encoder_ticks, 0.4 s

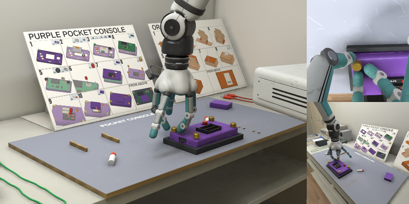R joints -37 28 124 0 28 167, 404 259 61, 0 0 -100, -64 -77 0, 22, tips 0 -19 147, 103 -34 137, 11 14 147, -11 16 147, -103 -33 137. Torso joints 709. Base. Camera -617 859 424, 86 -45 -25, -46 -89 2
1629,2366,3453,2049,2369,3943,22,0,-19,147,103,-34,137,11,14,147,-11,16,147,-103,-33,137,709,0,0,2048

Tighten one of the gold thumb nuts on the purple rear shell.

1628,2363,3454,2049,2371,3943,22,0,-18,147,112,-36,130,11,14,147,-12,15,146,-112,-36,130,709,0,0,2048
